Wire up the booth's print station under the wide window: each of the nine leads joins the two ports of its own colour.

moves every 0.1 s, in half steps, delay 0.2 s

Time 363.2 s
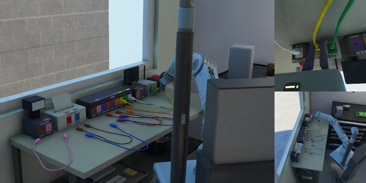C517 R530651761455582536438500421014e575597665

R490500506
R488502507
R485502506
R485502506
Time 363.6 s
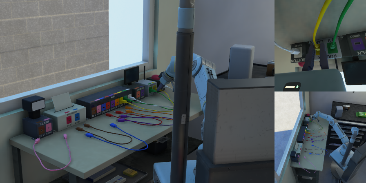C517 R529651761455582536438501421014e573598665

R481502507
R478502509
R476502509
R472502511
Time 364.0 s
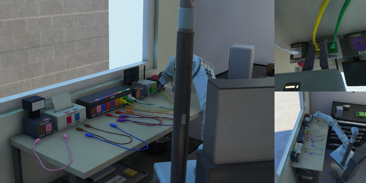C517 R528651762456582536438501422014e571600665

R469504510
R471504507
hold
hold
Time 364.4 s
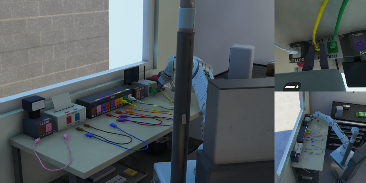C517 R527651763457583536437501422014e569601666

R489502504
R502500499
R504500499
hold
R501498497
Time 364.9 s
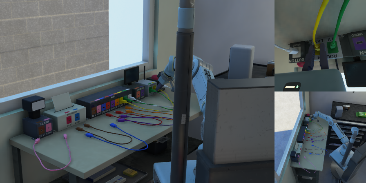C517 R527651763456582536438501422014e571600666

hold
R501498497501498502510
R499498498501498502505
R497500499
R497500499
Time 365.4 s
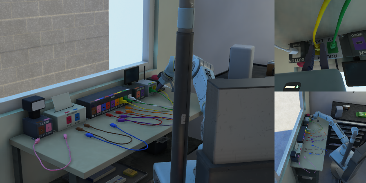C517 R527651762455582536438501421018e571600666

hold
hold
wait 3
R502482499
R503464497
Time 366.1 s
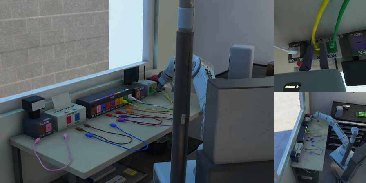C517 R527651762454581536439501421019e571600666

R497466488502498499500
R489484477499496498500
R474494455495494493500
R459496432494494490500
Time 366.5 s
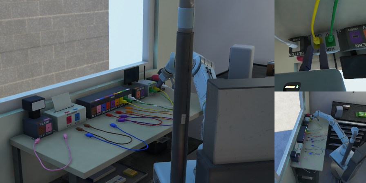C517 R527646761454581536439501421019e572596664

R447498415493492488500
R444500412490490487500
R442502411490490487500
R441502409490490487500
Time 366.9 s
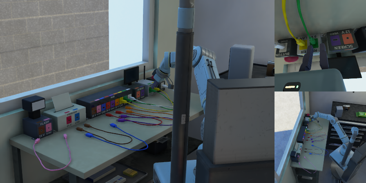C517 R519645747458585531443502418019e570583658

R441502409490490487500
R442502411490488487500
R441502409490488487500
R444502412490490487500
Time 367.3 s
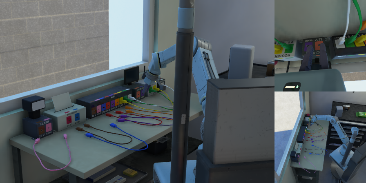C517 R507645728465591522449501414019e563571650

R446502418491492488500
R453502430494492490500
R468500452
R480500471497498497500
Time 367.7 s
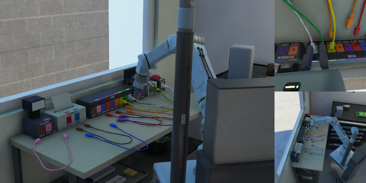C517 R494646708473595513456500410019e553564642

R490500487
hold
hold
hold
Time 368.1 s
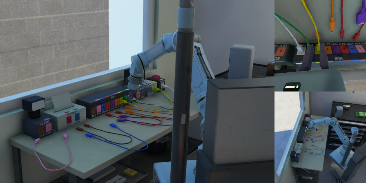C517 R489646701476596511458500409019e550562639

hold
R505500519500498500487
R509500535
R506502528
hold
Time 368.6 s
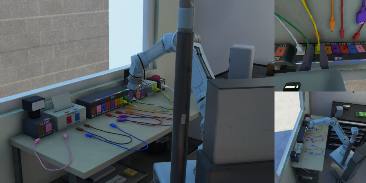C517 R490646702476596511459500409019e550563640

hold
R500500500
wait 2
R500516500
R500534500
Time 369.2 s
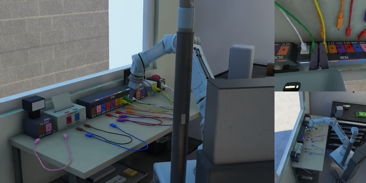C517 R491646706476596510459500409003e550565642

R500544500
R499540498
R497528493
R495514487
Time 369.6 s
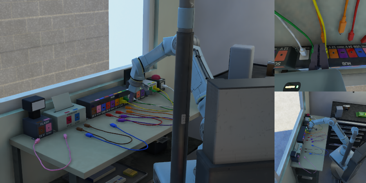C517 R490652706476596510459500409003e549567644

R496504489
hold
hold
R494504485499498498517
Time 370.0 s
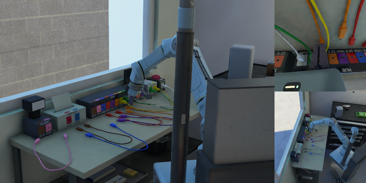C517 R490655704475596511459500409003e549568644

R491504476
R492504480
hold
R494504485
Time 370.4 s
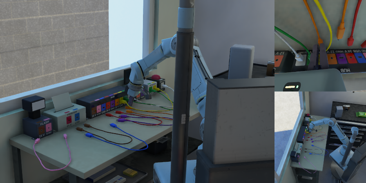C517 R489655703476596512459501409009e548567643

hold
hold
R500496494
R503486501
R503478501
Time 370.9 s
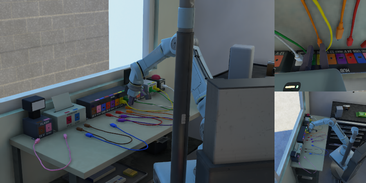C517 R489655703476596512458501409019e548567643

R501468497
R499460498
R499454498
R498460501
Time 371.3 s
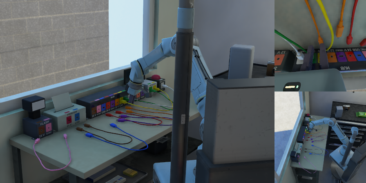C517 R490653704477597510459499409017e549567643

R497476503
hold
hold
hold
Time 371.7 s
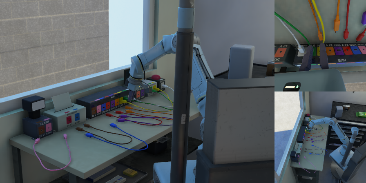C517 R490647703476597510460500409020e549564641

hold
R500498496
R498494490
R497492488
R497492488
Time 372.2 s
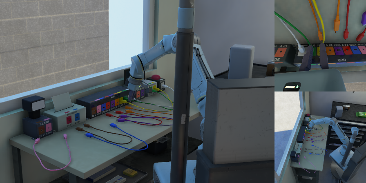C517 R490647703476597510460500408020e549564641

hold
R499498496
hold
R500500500
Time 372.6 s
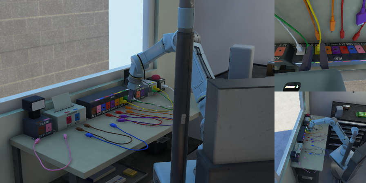C517 R489646701476597511460500409020e550562639

hold
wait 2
R505500517500500500487
R506500532500502500500
R505502524
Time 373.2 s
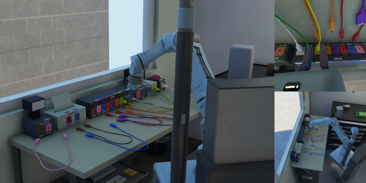C517 R489646701476597511460500408020e550562639

R500500506
hold
hold
hold
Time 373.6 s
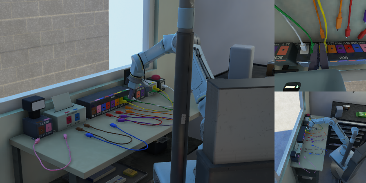C517 R490646705476597511459500409004e550565642

R500516500
R500532500
R500542500
R499540498
R498528494
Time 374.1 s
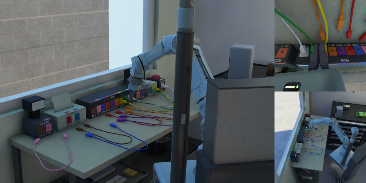C517 R490650705476597511459500409004e549566643

R496514491
R497506493
R498504494
hold
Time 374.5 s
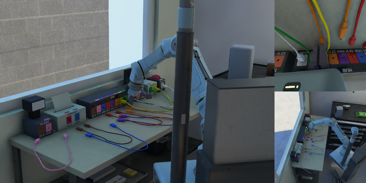C517 R490655705476596511459500409004e548568644

hold
R494504485498498501516
R491504476
R492502480
R493504483
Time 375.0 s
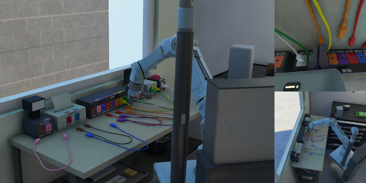C517 R490655704476596511459500409005e548567644

R494504485
hold
hold
R500494494
R503486503
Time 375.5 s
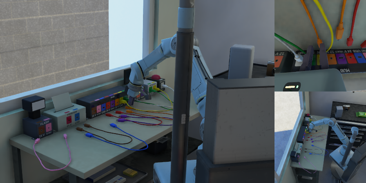C517 R489655703476596512458500409019e548567643

R503478501
R501468497
R499458498
R499454498
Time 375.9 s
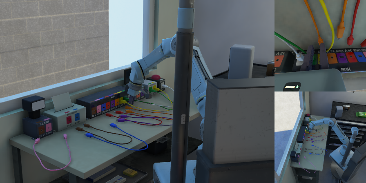C517 R490654704476597510459499409018e549567643

R499462498
R499478503503500501500
hold
hold
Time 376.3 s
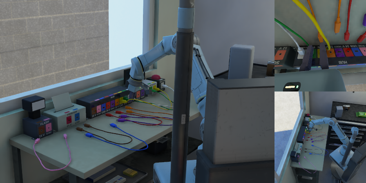C517 R490649704476597510459499409020e549565642

R504502499500500500493
R513498490500496500500
R526496483500494500500
R540500476500492500500
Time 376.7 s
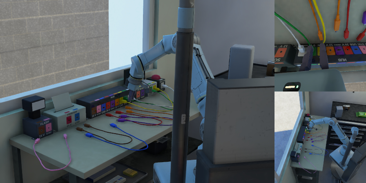C517 R490648703476596511459500409018e549564641

R546506469500492500500
R537508475500494500500
R522508485500496500500
R509506494
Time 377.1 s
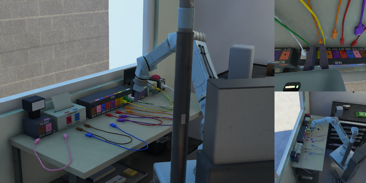C517 R498648699475596510464500407013e556560639

R504502499
hold
hold
hold
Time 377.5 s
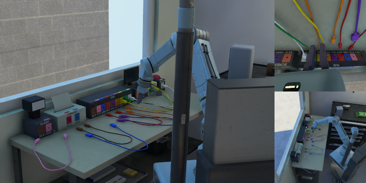C517 R501649697475596509466500406013e558558638

R500512500
R498526501
R498538501
R500542500
R500534500
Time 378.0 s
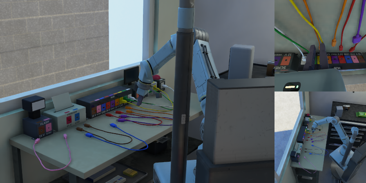C517 R501653697475596509466500406013e558560639

R500520500
hold
hold
R503506501499500498487
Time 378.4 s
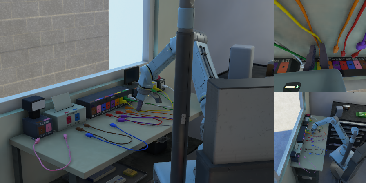C517 R501658697475596509466500406013e557562642

R501504504
hold
hold
hold
R502504499500500500513
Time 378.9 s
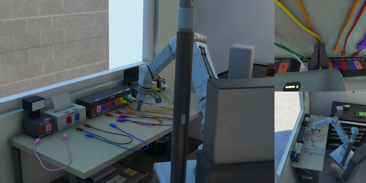C517 R501658697476597509466500406000e556563642

R501504497
hold
hold
hold
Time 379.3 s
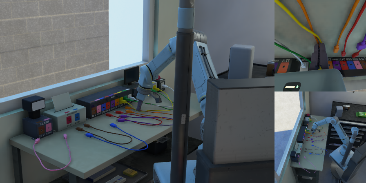C517 R501658697475596509466500406007e556562642

R502496499
R502482499
R502462499
R502450499
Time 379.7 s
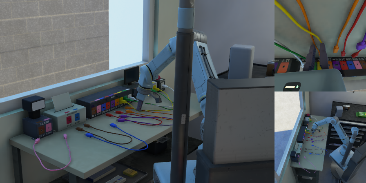C517 R501658697476597509466500406013e556562641

R506458498
R509474494
R509492494
R509506496
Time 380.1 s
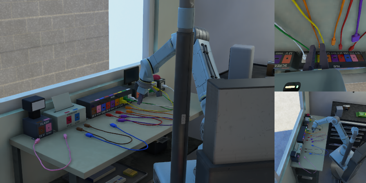C517 R501649696476597509466500406013e558558638

hold
R502504499
hold
hold
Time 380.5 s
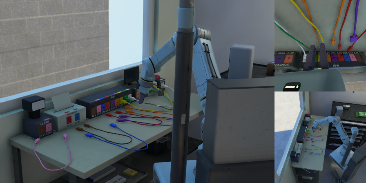C517 R503649696476597509466500406013e559557637

hold
R490506506
R478514511
R467522515
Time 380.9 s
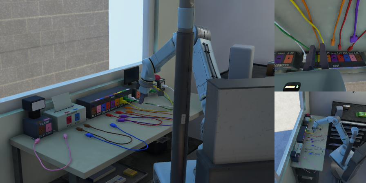C517 R503649696476597509466500406013e559557637

R464526518500502500500
R473534513
R487536505
R497526503
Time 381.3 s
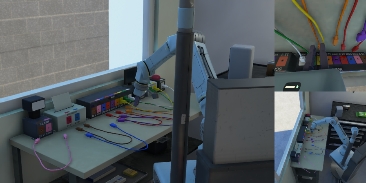C517 R496654699476597509465500406013e554562641

R500518500
hold
hold
R501508502498500501487
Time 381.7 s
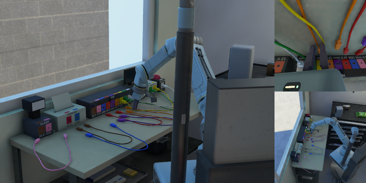C517 R495658700475596509465500406013e553565643

R501506504
hold
R503506501501500497500
hold
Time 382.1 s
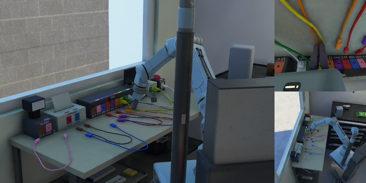C517 R495658700475596509465499406003e553566644

hold
R503504501500500500500
R505502502
R510498503
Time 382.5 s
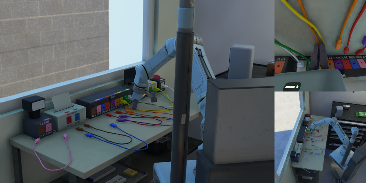C517 R495658700475597509465500406002e553566643

R511496502
R511496502
R511498502
R511498502
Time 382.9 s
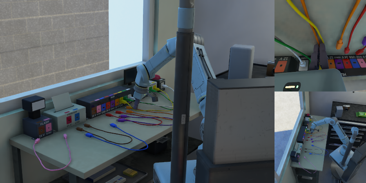C517 R497658700475596509465500406002e554565643

R511498500
R511498500
R511496502
R511496502
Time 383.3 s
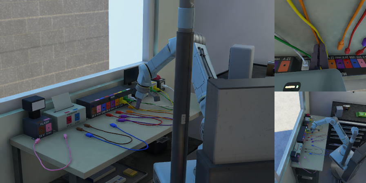C517 R499657701475597509465500406002e555564643

R511498502
R511498502
R511500502
R511500500
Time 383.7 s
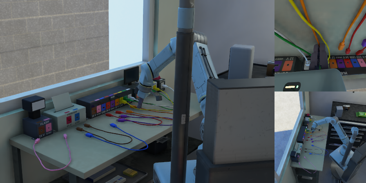C517 R502657701475597509465500407002e557564643

R511500502
R511498502
R511500502
R510500503
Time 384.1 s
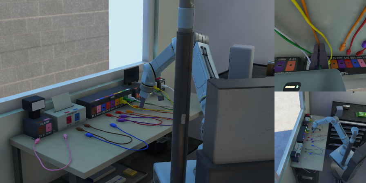C517 R504657701475597509465500406002e559563643

R510500503
R511500502
R511500502
R511500502
